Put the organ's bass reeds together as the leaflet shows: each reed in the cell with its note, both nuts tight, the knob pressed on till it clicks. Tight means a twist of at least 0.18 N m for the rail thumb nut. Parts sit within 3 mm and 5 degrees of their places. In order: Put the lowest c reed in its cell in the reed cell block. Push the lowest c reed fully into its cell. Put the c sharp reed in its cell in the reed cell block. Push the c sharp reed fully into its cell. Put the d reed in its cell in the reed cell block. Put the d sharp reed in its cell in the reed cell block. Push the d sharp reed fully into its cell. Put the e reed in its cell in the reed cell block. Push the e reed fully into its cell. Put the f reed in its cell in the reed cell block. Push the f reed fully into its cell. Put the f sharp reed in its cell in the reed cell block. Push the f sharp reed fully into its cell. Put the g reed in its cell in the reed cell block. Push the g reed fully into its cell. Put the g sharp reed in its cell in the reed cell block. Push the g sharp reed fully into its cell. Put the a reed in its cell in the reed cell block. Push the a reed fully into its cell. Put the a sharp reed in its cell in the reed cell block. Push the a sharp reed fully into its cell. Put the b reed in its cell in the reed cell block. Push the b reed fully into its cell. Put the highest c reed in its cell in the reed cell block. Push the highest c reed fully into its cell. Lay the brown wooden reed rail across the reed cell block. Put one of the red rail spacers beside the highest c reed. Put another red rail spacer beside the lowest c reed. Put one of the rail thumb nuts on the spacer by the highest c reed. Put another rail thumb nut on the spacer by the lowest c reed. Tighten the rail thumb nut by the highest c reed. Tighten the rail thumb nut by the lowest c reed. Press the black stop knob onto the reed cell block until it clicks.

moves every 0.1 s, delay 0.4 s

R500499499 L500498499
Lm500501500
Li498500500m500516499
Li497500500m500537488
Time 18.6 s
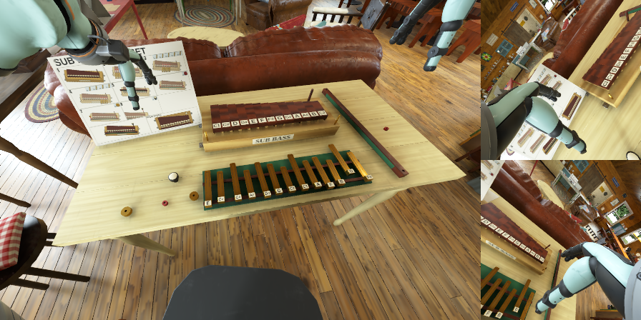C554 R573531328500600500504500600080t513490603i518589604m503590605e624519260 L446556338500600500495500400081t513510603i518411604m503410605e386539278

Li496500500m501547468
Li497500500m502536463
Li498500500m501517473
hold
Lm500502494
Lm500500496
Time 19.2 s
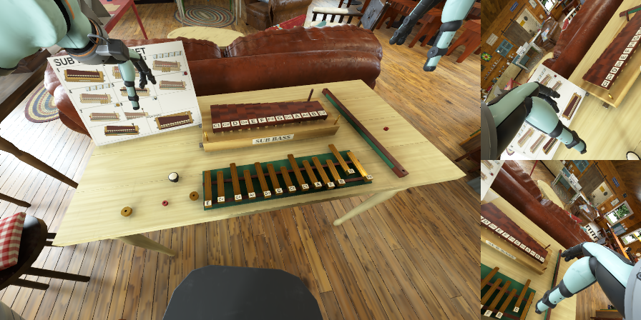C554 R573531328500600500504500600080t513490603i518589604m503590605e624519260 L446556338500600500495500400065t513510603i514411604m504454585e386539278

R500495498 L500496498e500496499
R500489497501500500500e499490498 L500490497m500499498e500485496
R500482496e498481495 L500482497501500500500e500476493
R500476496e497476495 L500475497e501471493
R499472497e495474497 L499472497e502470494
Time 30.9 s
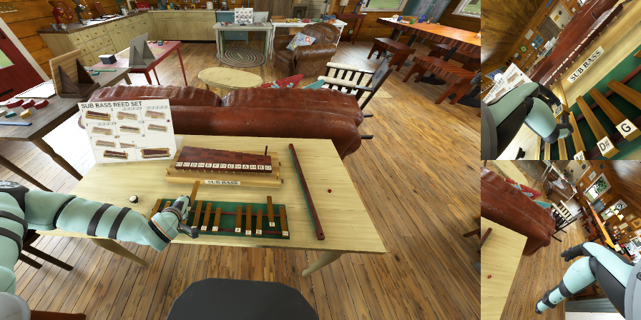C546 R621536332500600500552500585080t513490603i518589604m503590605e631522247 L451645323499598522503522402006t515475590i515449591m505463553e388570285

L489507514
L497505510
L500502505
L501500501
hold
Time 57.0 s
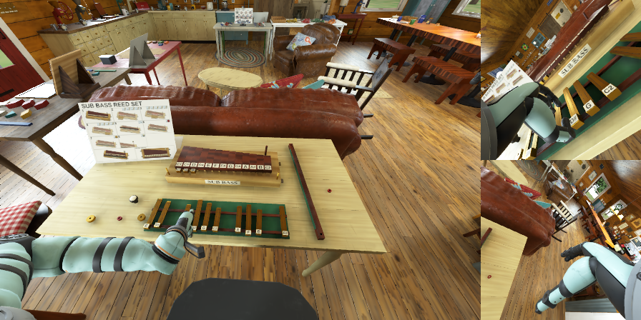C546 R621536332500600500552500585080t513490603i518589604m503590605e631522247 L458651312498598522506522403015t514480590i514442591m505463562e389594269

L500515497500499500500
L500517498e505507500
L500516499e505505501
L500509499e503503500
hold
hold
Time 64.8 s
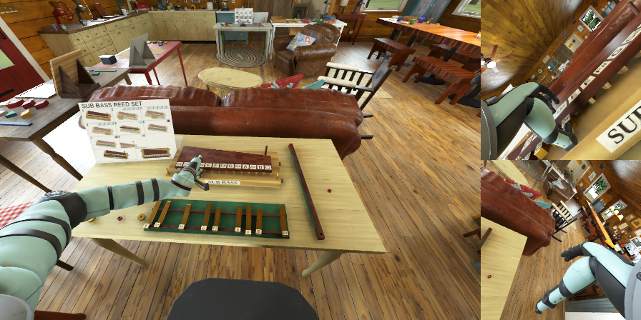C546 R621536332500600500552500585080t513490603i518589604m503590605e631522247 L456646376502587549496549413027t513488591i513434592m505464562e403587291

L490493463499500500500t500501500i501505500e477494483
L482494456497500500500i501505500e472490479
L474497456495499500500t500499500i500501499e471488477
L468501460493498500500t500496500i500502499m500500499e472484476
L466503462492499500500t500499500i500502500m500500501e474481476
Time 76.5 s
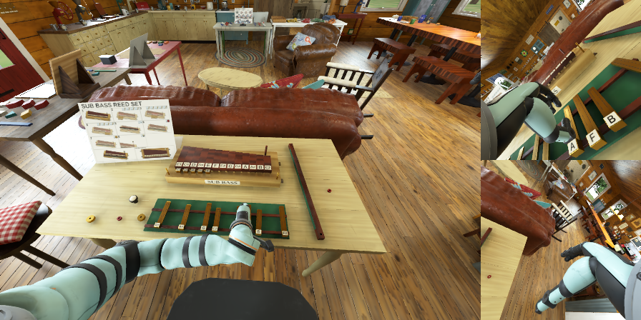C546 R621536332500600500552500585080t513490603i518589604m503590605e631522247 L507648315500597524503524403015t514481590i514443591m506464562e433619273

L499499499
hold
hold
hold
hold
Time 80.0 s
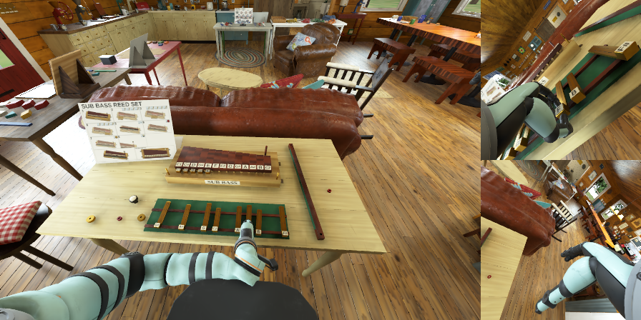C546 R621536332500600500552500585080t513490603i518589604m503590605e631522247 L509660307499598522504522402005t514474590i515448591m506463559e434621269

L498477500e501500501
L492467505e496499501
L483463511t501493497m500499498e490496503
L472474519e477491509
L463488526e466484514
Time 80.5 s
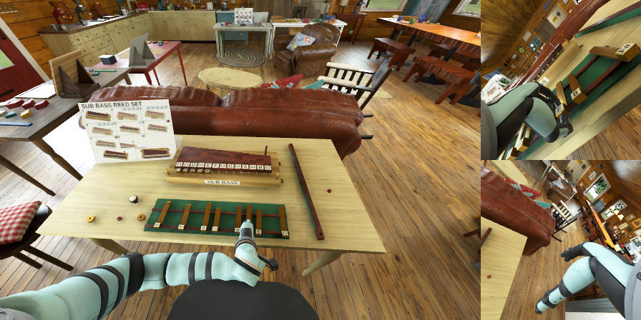C546 R621536332500600500552500585080t513490603i518589604m503590605e631522247 L508658307499598522504522402005t515474590i515448591m506463556e434621269

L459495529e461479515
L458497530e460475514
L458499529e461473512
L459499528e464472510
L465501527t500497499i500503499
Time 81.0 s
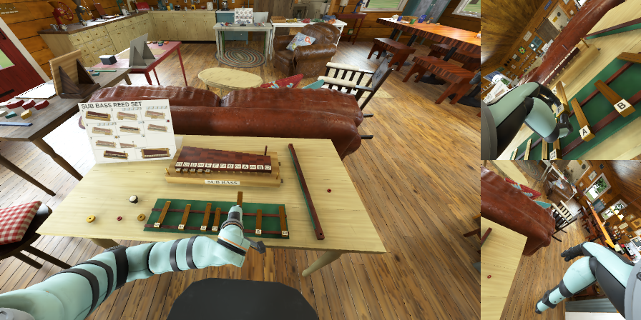C546 R621536332500600500552500585080t513490603i518589604m503590605e631522247 L497645316499598522503522402006t515474590i515448592m506462553e424617273

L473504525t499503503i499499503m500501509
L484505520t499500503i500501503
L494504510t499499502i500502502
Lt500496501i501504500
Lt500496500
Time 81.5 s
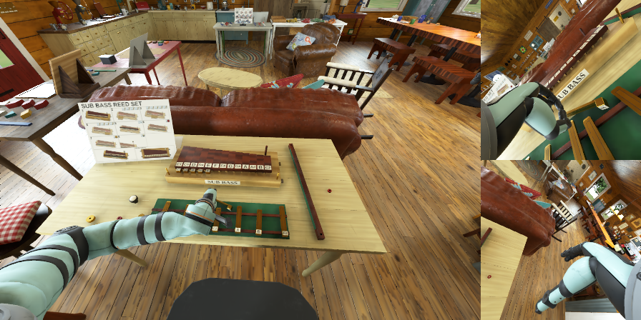C546 R621536332500600500552500585080t513490603i518589604m503590605e631522247 L475645332499598522504522402000t516467588i516454589m506462553e404603278

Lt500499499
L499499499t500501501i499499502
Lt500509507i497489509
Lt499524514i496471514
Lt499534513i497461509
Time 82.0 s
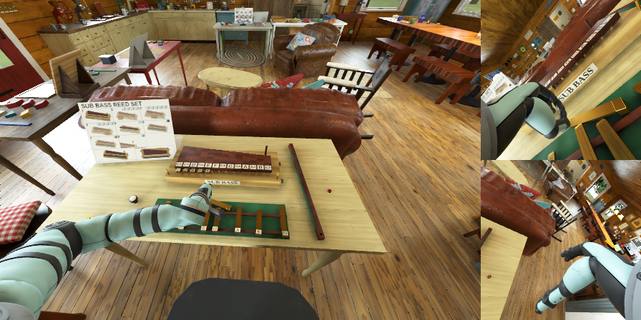C546 R621536332500600500552500585080t513490603i518589604m503590605e631522247 L471647337499598522504522402000t515466591i516456592m506463562e402600279

Lt498533506
Lt500521500i501485498
Lt499513498i501493499
Li501495499
hold
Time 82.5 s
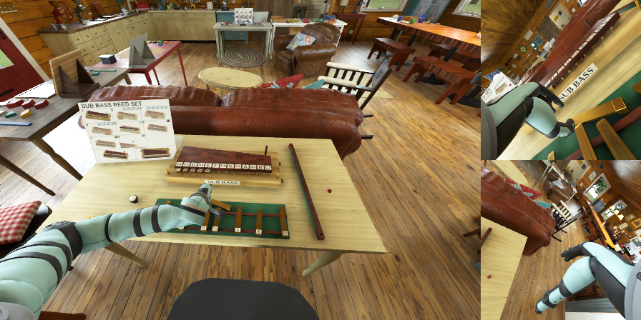C546 R621536332500600500552500585080t513490603i518589604m503590605e631522247 L471647337499598522504522402027t514486604i512429606m506463562e402600279

Li500499500
L503499499499502500500t500495501i500510501
L510500497497506501500t500489501i499512501
L516501495494511501500t500485501i499511501
L522502494492514501500t500487500i500510500
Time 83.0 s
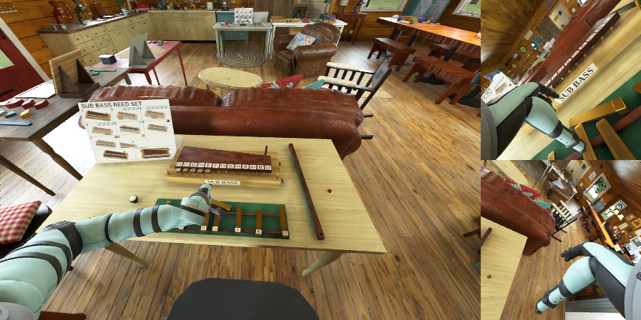C546 R621536332500600500552500585080t513490603i518589604m503590605e631522247 L471647337499598522504522402061t513510603i513411604m506463562e402600279

L525502494492515501500t500489500i500513500
L525502494492516501500t500487500i500512500e511490518
L522502494492514501500t500488500i500511500e511489517
L518501496493511501500t500496500i500503500
L512500497495508500500t500503500i500501500
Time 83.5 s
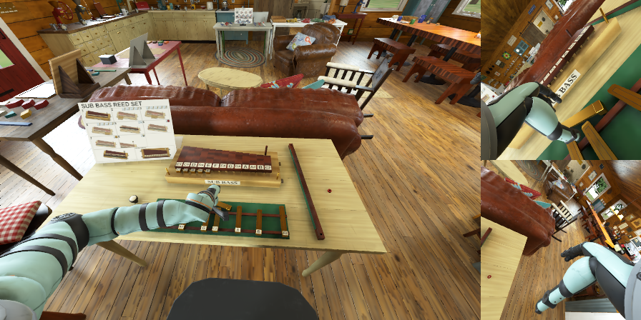C546 R621536332500600500552500585080t513490603i518589604m503590605e631522247 L480648335500599512486512402037t513495604i513427605m506463562e405598283

L506500497t500499500i500502500
L502499498499502500500t500496500i500503500
hold
Li500504499
Li500501500
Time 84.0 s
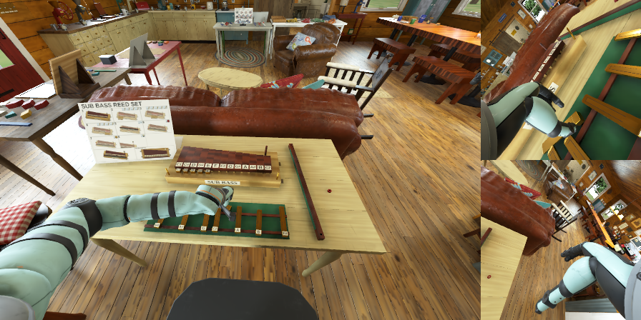C546 R621536332500600500552500585080t513490603i518589604m503590605e631522247 L490650333500600501465501406023t513486605i512437605m506463562e410594291

hold
L498502500
L498509501
L498513502
L498512501
L499508501
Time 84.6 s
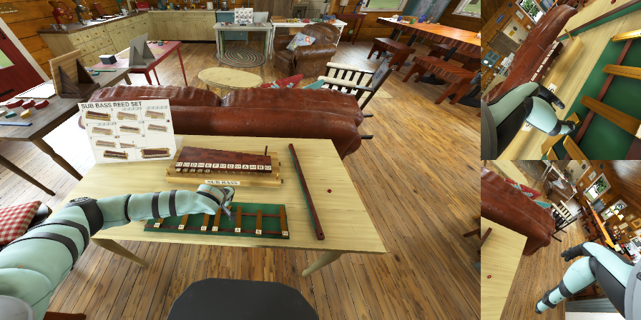C546 R621536332500600500552500585080t513490603i518589604m503590605e631522247 L490650333500600500464500407017t513482605i513441605m506463562e410594291

L500504502
L501502502
L501502503
L500502503t500499500
L500503502
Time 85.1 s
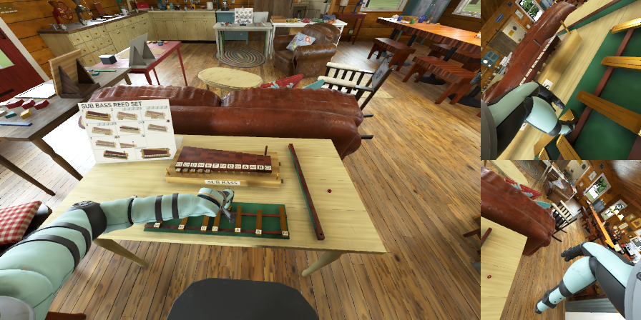C546 R621536332500600500552500585080t513490603i518589604m503590605e631522247 L490656334500600500464500407017t513482605i513440605m506463562e412596290

L500503501
hold
hold
Lt500497500i500502500
Lt500494500i500505500
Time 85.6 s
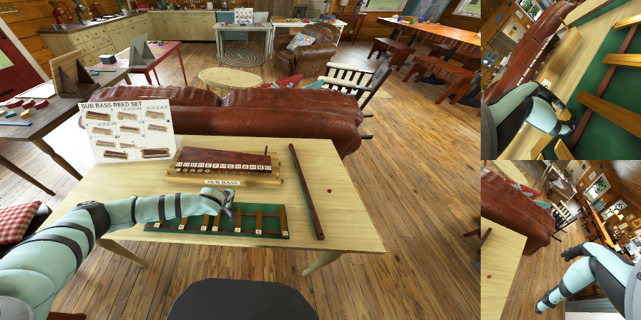C546 R621536332500600500552500585080t513490603i518589604m503590605e631522247 L491658336500600500464500407017t513481605i513440605m506463562e413597290

Li500505500
Lt500494500i500505500
Lt500495500i501505500
Lt500499500i500502500
Lt500495498i501505498
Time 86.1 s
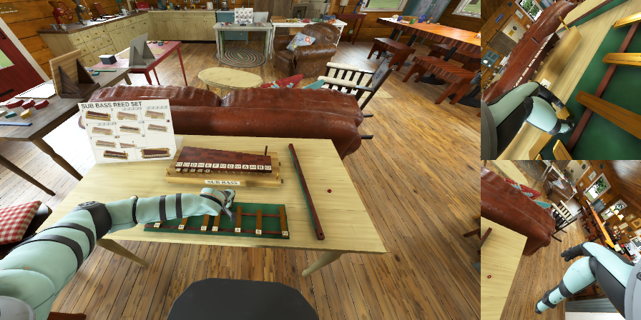C546 R621536332500600500552500585080t513490603i518589604m503590605e631522247 L491659336500600500464500407014t513479605i513442605m506463562e413597290

Lt500491497i501508497m500500498
Lt501488496i502511496m500500497
hold
Lm500500497
Li501510497
L499498499m500500497
L499497499
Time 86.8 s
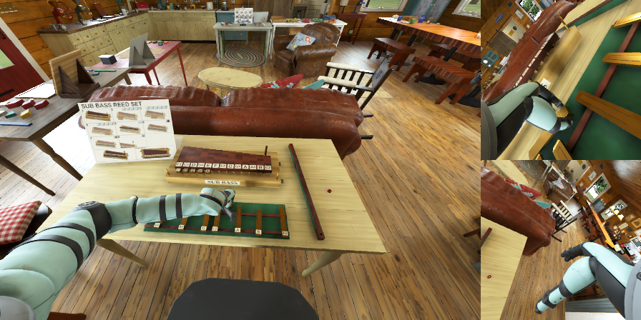C546 R621536332500600500552500585080t513490603i518589604m503590605e631522247 L491659336500600500464500407007t513475604i513447605m506463560e413597290

L497490500t500491498i501509498m500500497
L495481501i501508498
L493477501t500492498m500500498e491486506
L491476502t501492498m500499498
L489476503
L488477504
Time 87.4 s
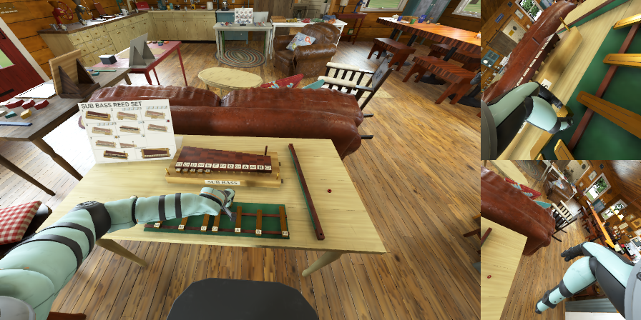C546 R621536332500600500552500585080t513490603i518589604m503590605e631522247 L490657336500600500464500407007t513474604i513446605m506463556e413597290

L486479504i501508498
L484480504
L482481505
L482482506
L485480504
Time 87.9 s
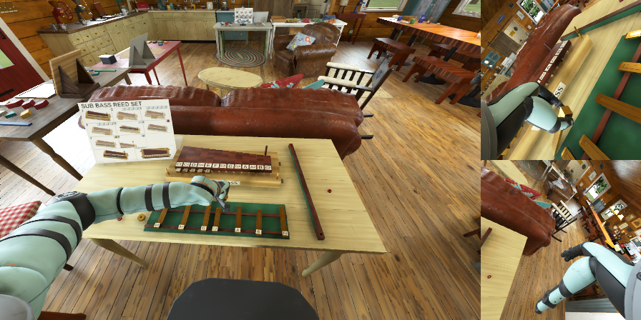C546 R621536332500600500552500585080t513490603i518589604m503590605e631522247 L486645337500600500464500407008t513475604i513446605m506462553e407589292

L488478503
L492476502500499500500
L495475502500498500500
L496479503500495500500
L496485505500490500500
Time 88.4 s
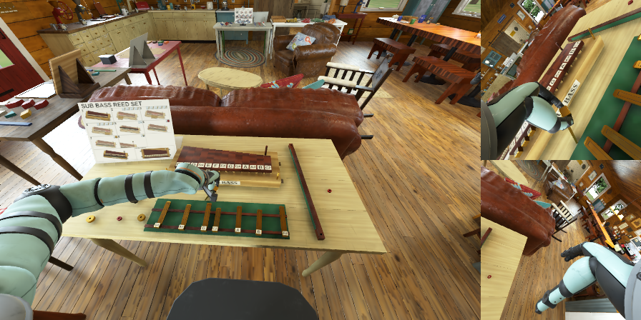C546 R621536332500600500552500585080t513490603i518589604m503590605e631522247 L477635340500600500464500407008t513474604i513446605m506462553e399581291

L496492505500486500500e506496507
L496496506500483500500
L497498507500483500500
L497498507500483500500
L497498507501483500500
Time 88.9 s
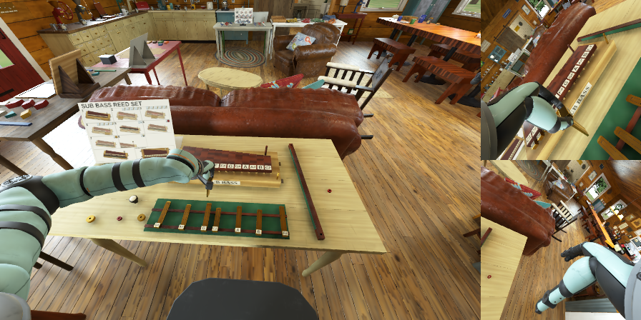C546 R621536332500600500552500585080t513490603i518589604m503590605e631522247 L474625342500600500470500405008t513474604i513446605m506462553e397575293

L497498506501483500500
L497498505500485501500t500493498
L497498504500488501500
L498499502500493500500
hold
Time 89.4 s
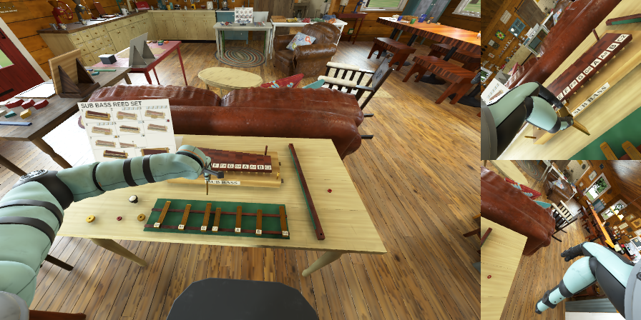C546 R621536332500600500552500585080t513490603i518589604m503590605e631522247 L472624347501600500505500400008t513474604i513446605m506462553e402575296

L499498499
hold
Lt500492498
L498498499501500496500t501487496i502513496
L498498499502500491500t501486495i502514495
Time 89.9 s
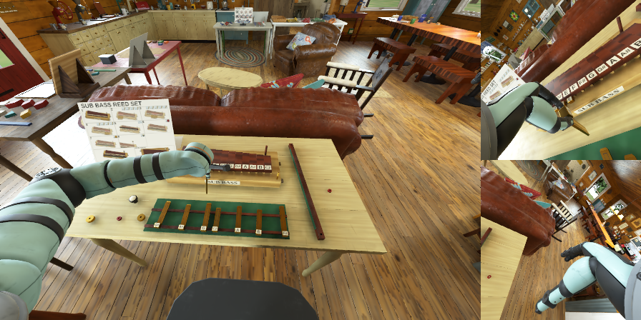C546 R621536332500600500552500585080t513490603i518589604m503590605e631522246 L471624349500600500523500403008t513475604i513447605m506462553e406576299

L497499498503500487500t501485495i502515495
L497499498504500485500i503515495
L497499498504500484500
L496499498504500483500
L497500499504500483500
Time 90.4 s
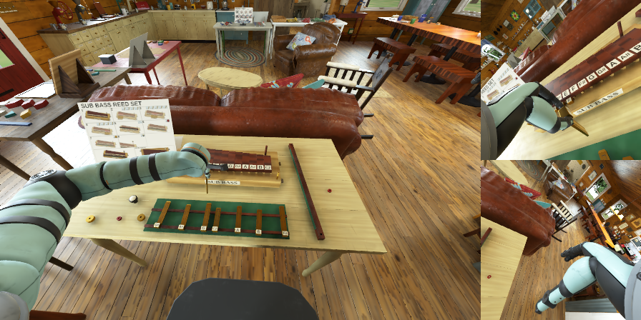C546 R621536332500600500552500585080t513490603i518589604m503590605e631522246 L471624349507600501523500403007t513474604i513447605m506462553e404577297

L498500499504501483500
L497499499504500483500
L497499498504500484500
L497500498504500484500e489506482
L497500498503500484500t503485496
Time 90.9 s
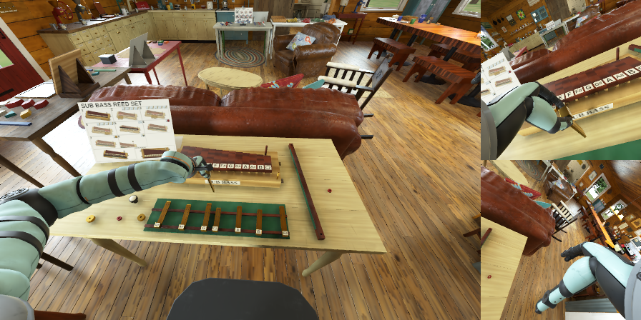C546 R621536332500600500552500585080t513490603i518589604m503590605e631522247 L471624349536593509523500403007t512474604i514447605m506462553e394581287

L498500499503500487500
L499499499503500491500
L499499499501500494500
hold
L500499499501500499500t504485495
